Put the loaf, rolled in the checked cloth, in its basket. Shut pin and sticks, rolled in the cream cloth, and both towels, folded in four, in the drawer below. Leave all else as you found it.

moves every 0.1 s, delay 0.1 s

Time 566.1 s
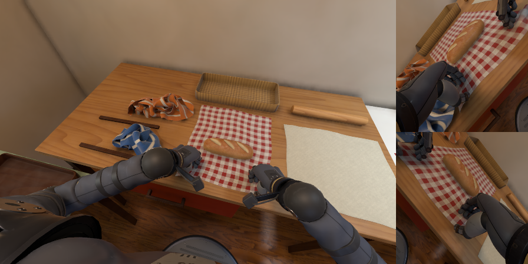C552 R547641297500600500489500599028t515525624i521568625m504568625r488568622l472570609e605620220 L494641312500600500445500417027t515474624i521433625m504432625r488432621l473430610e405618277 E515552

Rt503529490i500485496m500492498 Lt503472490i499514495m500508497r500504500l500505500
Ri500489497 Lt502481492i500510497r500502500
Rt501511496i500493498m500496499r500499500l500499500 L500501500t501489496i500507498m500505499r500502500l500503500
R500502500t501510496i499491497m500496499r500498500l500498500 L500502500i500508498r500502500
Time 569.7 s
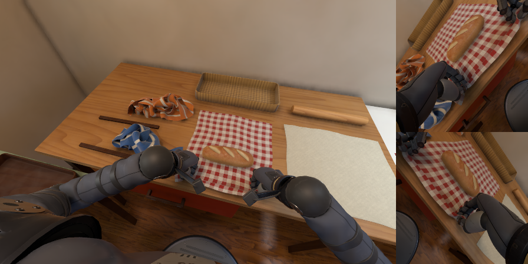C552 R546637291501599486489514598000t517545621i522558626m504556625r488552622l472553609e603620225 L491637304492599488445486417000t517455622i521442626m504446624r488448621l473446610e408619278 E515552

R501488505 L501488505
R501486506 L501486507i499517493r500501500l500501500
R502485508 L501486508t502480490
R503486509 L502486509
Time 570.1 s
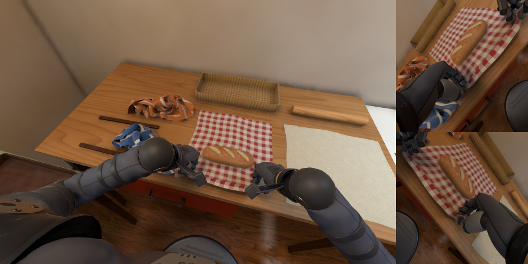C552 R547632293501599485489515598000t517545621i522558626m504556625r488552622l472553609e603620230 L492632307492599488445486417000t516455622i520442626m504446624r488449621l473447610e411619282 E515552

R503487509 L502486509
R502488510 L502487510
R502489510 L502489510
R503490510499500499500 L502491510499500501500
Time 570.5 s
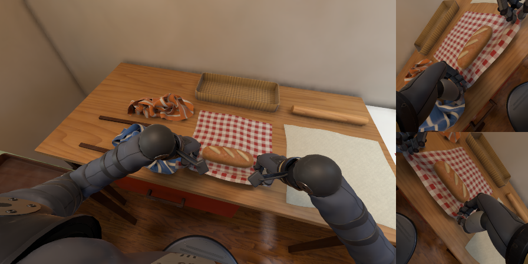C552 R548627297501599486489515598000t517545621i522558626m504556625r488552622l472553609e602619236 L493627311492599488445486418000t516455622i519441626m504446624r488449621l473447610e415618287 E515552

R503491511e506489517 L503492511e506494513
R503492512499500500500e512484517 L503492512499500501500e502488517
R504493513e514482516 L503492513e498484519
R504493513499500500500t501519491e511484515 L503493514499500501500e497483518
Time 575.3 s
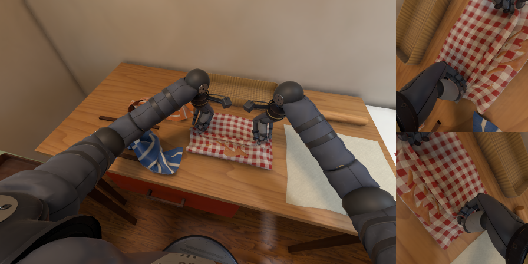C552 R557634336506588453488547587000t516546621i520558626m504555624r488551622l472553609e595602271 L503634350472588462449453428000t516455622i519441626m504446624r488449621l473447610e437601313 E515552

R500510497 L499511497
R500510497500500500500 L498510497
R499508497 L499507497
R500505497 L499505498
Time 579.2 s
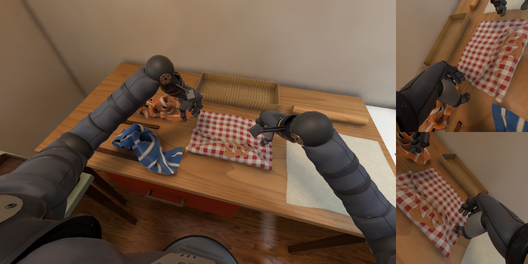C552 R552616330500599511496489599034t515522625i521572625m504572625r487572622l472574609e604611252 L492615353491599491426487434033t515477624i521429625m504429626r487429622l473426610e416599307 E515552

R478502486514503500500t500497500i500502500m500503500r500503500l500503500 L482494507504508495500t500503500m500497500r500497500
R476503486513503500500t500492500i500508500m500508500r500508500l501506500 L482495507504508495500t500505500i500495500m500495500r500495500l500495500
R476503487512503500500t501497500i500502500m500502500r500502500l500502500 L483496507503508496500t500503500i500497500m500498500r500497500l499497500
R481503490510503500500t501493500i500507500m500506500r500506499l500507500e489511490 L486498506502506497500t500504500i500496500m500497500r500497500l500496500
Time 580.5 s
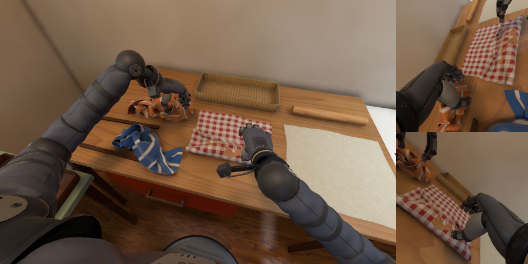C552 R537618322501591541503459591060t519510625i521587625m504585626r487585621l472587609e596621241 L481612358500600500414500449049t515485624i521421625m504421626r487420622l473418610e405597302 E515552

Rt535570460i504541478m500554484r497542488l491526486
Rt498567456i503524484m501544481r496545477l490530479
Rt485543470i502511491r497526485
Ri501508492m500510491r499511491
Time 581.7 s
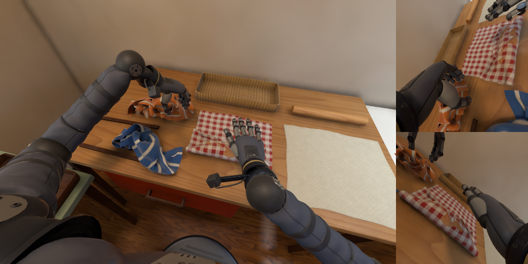C553 R530622318502590543504457590027t555604574i527643597m504650607r482645598l460623585e592625238 L481612358500600500414500449049t515485624i521421625m504421626r487420622l473418610e405597302 E515552

R484526491503501500500e491508485
R487527495503501499500e493505488
R491528499502501499500e496504490
R494527500m500499500e498502491
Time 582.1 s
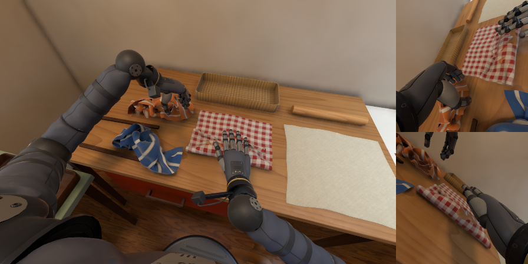C552 R523633314503588548505452588028t555604574i527643597m504650606r482645598l460623585e588628231 L481611358500600500414500449049t515485624i521421625m504421626r487420622l473418610e405597302 E515552

R497522500e500501493
R499516500m500504495e500501495
R500509500m500506493e501501497
hold
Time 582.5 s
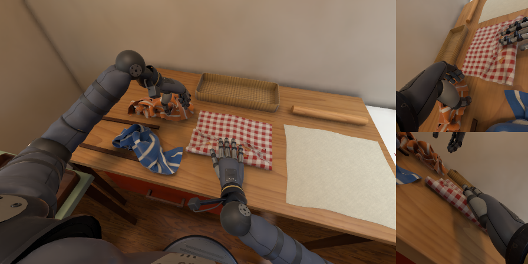C552 R522643314504587548505451587027t555604574i527643597m504648609r482645598l460623585e587629228 L481612358500600500414500449049t515485624i521421625m504421626r487420622l473418610e405597302 E515552

hold
Rm500499500
hold
Rm500503495
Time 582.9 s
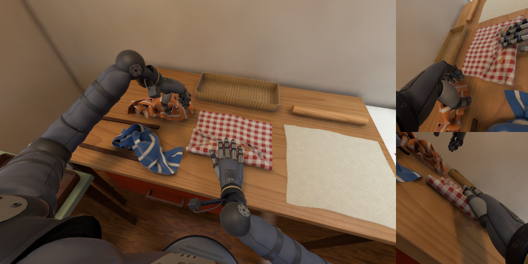C552 R522643314504587548505452587027t555604574i527643597m504649608r482645598l460623585e587629228 L481611358500600500414500449049t515485624i521421625m504421626r487420622l473418610e405597302 E515552

R500500500
R500501500
hold
hold
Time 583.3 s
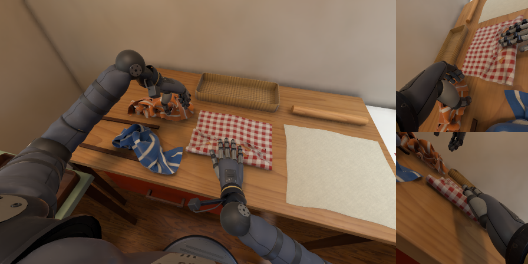C552 R522644314504587548505452587028t555604574i527643597m504650606r482645598l460623585e587629228 L481611358500600500414500449049t515485624i521421625m504421626r487420622l473418610e405597302 E515552

R500501500
Rm500499500
R500502500m500503496
hold
R500501500
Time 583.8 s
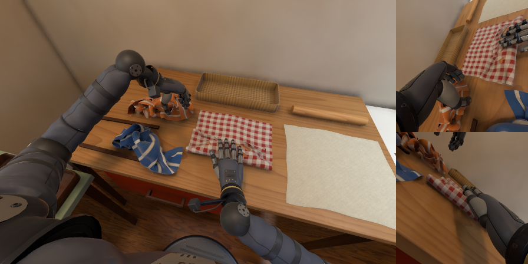C552 R522644314504587548505452587027t555604574i527643597m504648608r482645598l460623585e587629227 L481611358500600500414500449049t515485624i521421625m504421626r487420622l473418610e405597302 E515552

hold
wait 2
R500500501
R501501503
R502501505
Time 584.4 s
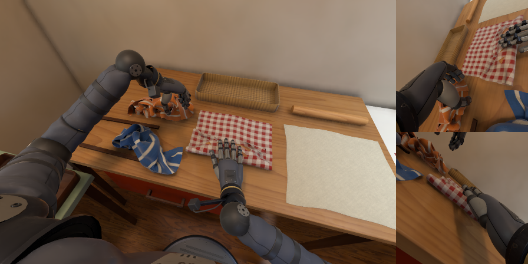C552 R522644315504587548505452587028t555604574i527643597m504650606r482645598l460623585e587629227 L481611358500600500414500449049t515485624i521421625m504421626r487420622l473418610e405597302 E515552

R502502506
R502502507
R501502507
R501501506
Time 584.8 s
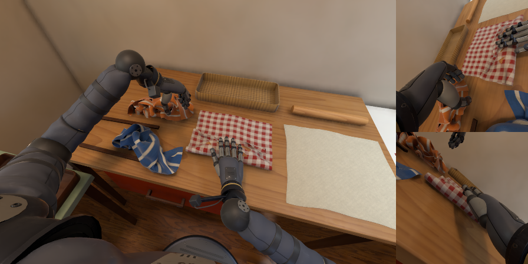C552 R523645317504587548505452587028t555604574i527643597m504650606r482645598l460623585e587629229 L481611358500600500414500449049t515485624i521421625m504421626r487420622l473418610e405597302 E515552

R502501506
R502501507
R502501507
R501500506
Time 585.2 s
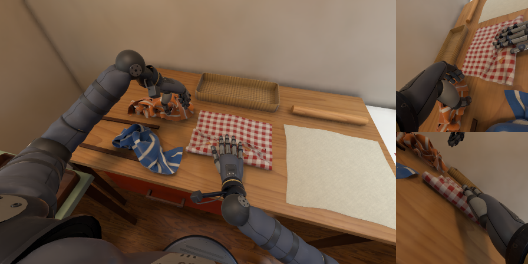C552 R523646320504588548505452587028t555604574i527643597m504650606r482645598l460623585e587629230 L481611358500600500414500449049t515485624i521421625m504421626r487420622l473418610e405597302 E515552

R501500506
R502501506
R502501507
R502501507
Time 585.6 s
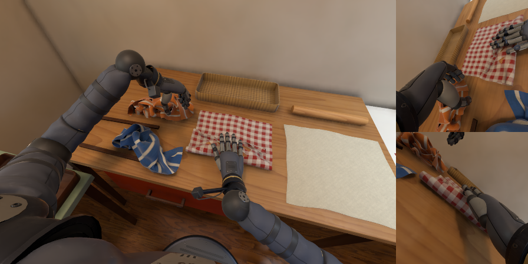C552 R524646323504588548505452587028t555604574i527643597m504650606r482645598l460623585e587628232 L481611358500600500414500449049t515485624i521421625m504421626r487420622l473418610e405597302 E515552

R501501506
R501501506
R502502506
R502502507
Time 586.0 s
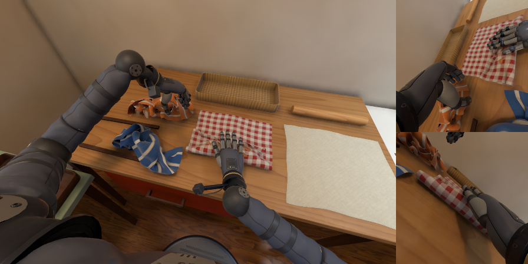C552 R524647326504587548505452587028t555604574i527643597m504650606r482645598l460623585e587628233 L481611358500600500414500449049t515485624i521421625m504421626r487420622l473418610e405597302 E515552

R502501507
R501500506
R502501506
R502501506
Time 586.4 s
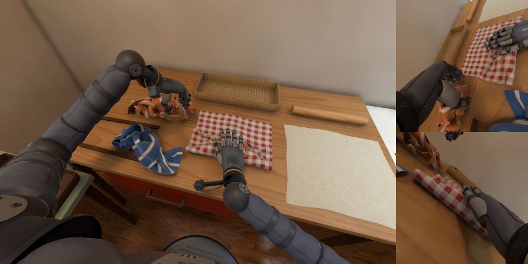C552 R525647328504588548505452587028t555604574i527643597m504650606r482645598l460623585e587628235 L481611358500600500414500449049t515485624i521421625m504421626r487420622l473418610e405597302 E515552

R502502507
R502502507
R502502507
R502502507
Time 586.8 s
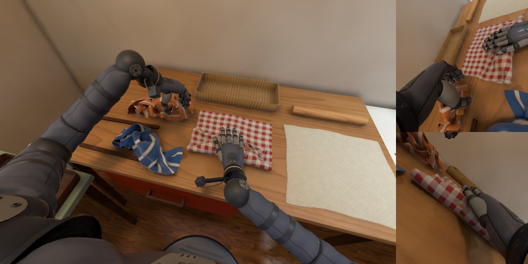C552 R526648331504587548505451587028t556604574i527643597m504650606r482645598l460623585e586628236 L481611358500600500414500449049t515485624i521421625m504421626r487420622l473418610e405597302 E515552

R502502507t500500501
R502502505
hold
hold
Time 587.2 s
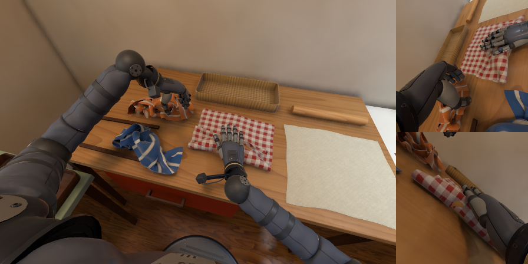C552 R526648334503587549505451587028t556604574i527643597m504650606r482645598l460623585e586627238 L481611358500600500414500449049t515485624i521421625m504421626r487420622l473418610e405597302 E515552

Rt500499501
hold
Rt499500501
R500501500
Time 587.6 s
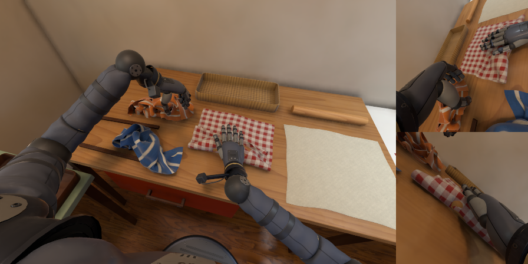C552 R527648334503587549505451587028t556604574i527643597m504650606r482645598l460623585e586627238 L481611358500600500414500449049t515485624i521421625m504421626r487420622l473418610e405597302 E515552

Rt499500501
Rt498500502
Rt499499502
R501497500t500499501
R501490500t497500501
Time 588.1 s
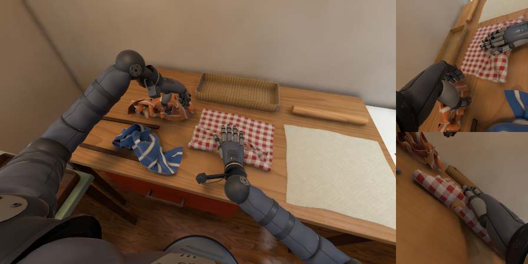C552 R526648334503587549505451587028t556604575i527643597m504650606r482645598l460623585e586627238 L481611358500600500414500449049t515485624i521421625m504421626r487420622l473418610e405597302 E515552

R500481500t498501500
R499473500t500501499
R504470502498499500500e506493513
R510470504495498501500t501500499e512489517
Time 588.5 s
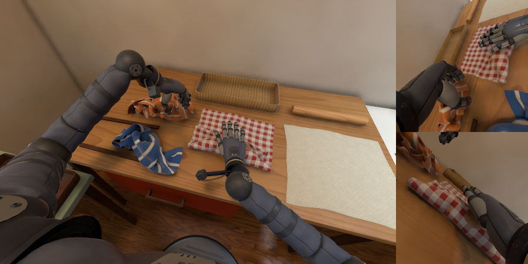C552 R526641334504587548505452587028t555604575i527643597m504650606r482645598l460623585e586627239 L481611358500600500414500449049t515485624i521421625m504421626r487420622l473418610e405597302 E515552

R519471507493498501500t501500500e517485518
R527473510493498500500m500499500
R532476512493497500500m500503496
R534480513493497500500t501500500
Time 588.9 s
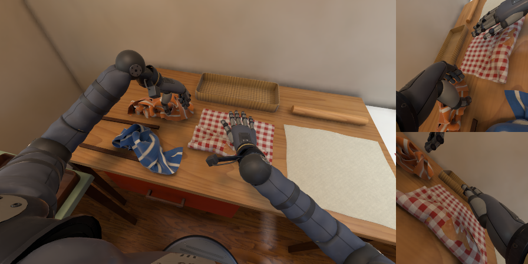C553 R534629336502591541503459591028t556604574i527643597m504649607r482645598l460623585e593621246 L481612358500600500414500449049t515485624i521421625m504421626r487420622l473418610e405597302 E515552

R533483514493497501500t499500500
R530487515492498501500
R529489517491499500500t497501500
R530490519491499499500t499501500
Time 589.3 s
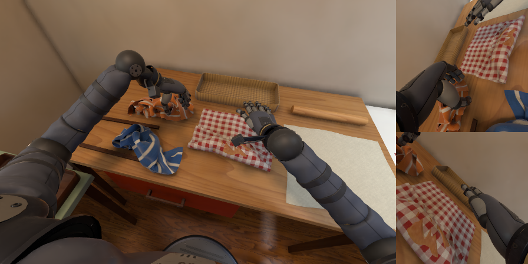C552 R547622342500595531499469595028t557603574i527643597m504650607r482645598l460623585e602612251 L481612358500600500414500449049t515485624i521421625m504421626r487420622l473418610e404597302 E515552

R530492519492499500500
R529494519493499500500t502499500
R524496517494499500500t501500500
R517498513495499500500t499500500
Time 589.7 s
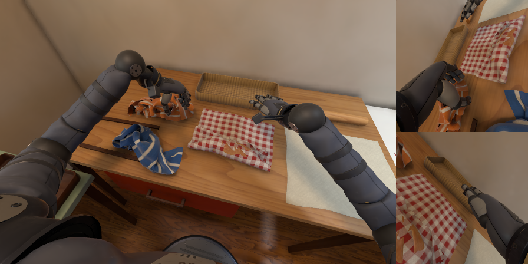C552 R560618349500598518497482598028t556604574i527643597m504650606r482645598l460623585e607605257 L481612358500600500414500449049t515485624i521421625m504421626r487420622l473418610e405597302 E515552

R509500507t499500500e504492505
Rt501500500
R501500500t499501500
hold
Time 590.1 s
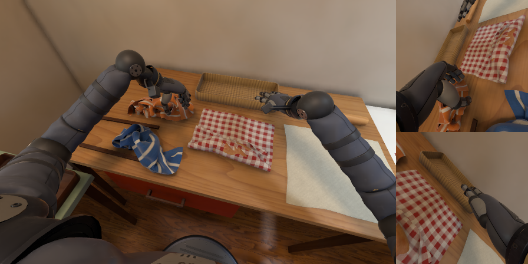C553 R565618353500599514496486599028t557603574i527643597m504650606r482645598l460623585e608601259 L481611358500600500414500449049t515485624i521421625m504421626r487420622l473418610e405597302 E515552

Rt501500500
Rt506496502i500497503m500503496
Rt519479512i498488512m500498501r501497503l501499501
Rt519451530i496480518m500481512r502487512l503496505
Rt496425543i495473520m500466517r503480516l507490511
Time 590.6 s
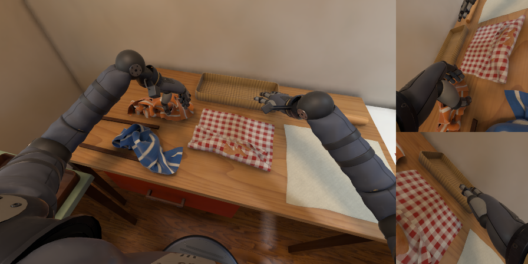C552 R565618353500599514497486599031t564598578i526639602m504649608r482644599l460623585e608601259 L481611358500600500414500449049t515485624i521421625m504421626r487420622l473418610e405597302 E515552

Rt454412538i497474516m500464513r504471518l509487513
Rt444435521m499479505r503479510l508487511
Rt456461503m500490501r502484507
Rt480482497m500496500l502495504
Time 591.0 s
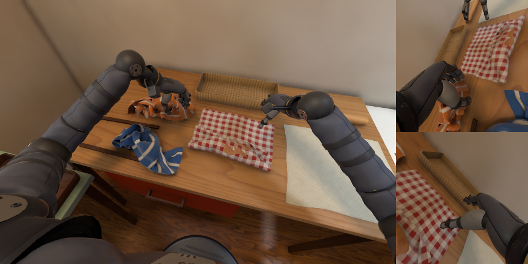C552 R565618353500599514497486599089t537505626i522608623m504610625r487614619l470610599e608601259 L481611358500600500414500449049t515485624i521421625m504421626r487420622l473418610e405597302 E515552

Rt491492497
hold
Rt498501500i500498500m500498500r500498500l501499501 Ll500501500
Ri500498501 L503500501500499500500
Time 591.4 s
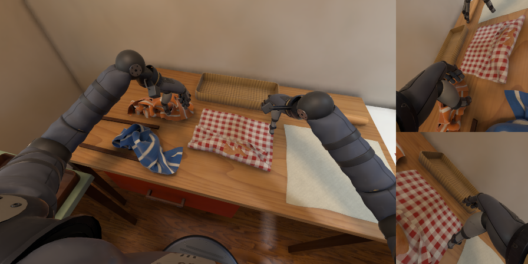C552 R565618353500599514497486599096t515488623i521606624m504607625r487607622l471604602e608601259 L481611358500600500414500449049t515485624i521421625m504421626r487420622l473418610e405597302 E515552

R501500501499500500500t500504501i500496501m500497500r500498500l500499501 L507500503500498500500t500499500i500501500r500501500
R502501502498501500500t500506502i500495501m500499500r500496500l500497501 L513501506500496500500
R502502503t500503501i500498500m500498500r500499500l500499501 L518503509500494500500i500502500m500501500
R502503504498502500500t500505500i500500499m500494500r500496500l500499501 L521504511500493500500i500501500r500501500l499501500
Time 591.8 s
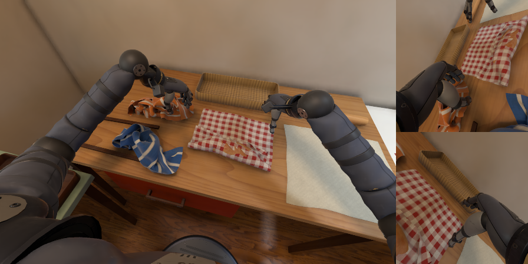C552 R565618353500599513497487599095t515492624i521599626m504604625r488604622l472602603e608601260 L484612359500600500416500446049t515485624i521421625m504421626r487421622l473419610e407598303 E515552

R502503504498502500500i500500498r500493500l500498501 L522505512500493500500t500499500i500501500m500502500r500501500l499500500
R502504505498501500500t500504500i500496499m500494501r500495500l501493503 L522506512500493500500t501495500i500502500r500501500l500502500
R503505505498501500500t500505500i500494498m500494500r500495500l500495502 L521508512500493500500t500498500r500502500l500501499
R503506505498502500500t500505500i500498499m500495500r500496500l500495502 L520508512501493500500i500501500l500502499
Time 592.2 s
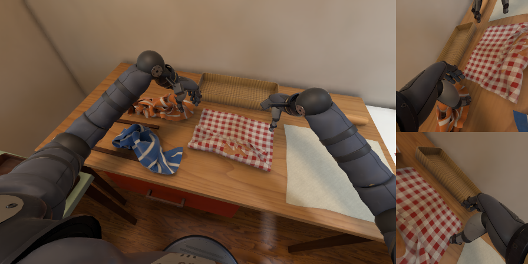C552 R566619355500600510499490600084t515497624i521595626m504598625r488598622l473596606e607601261 L493614364500600499422500438046t515483624i521423626m504423626r487422622l472419610e416599307 E515552

R503506505498502500500t500505500i500496500m500494500r500494500l499496501 L519508512501492500500i500501500m500501500l500501500
R502506505498502500500t500505500i500494500m500495500r500491500l500497501 L518509512500492500500r500501500
R502506505498501500500t500505500m500493500r500494500l499497500 L517509512500493500500t500499500i500501500m500502500r500501500l500501500
R502507506498501500500t500505500i500495500r500496500l499499499 L517510512501493500500i500501500
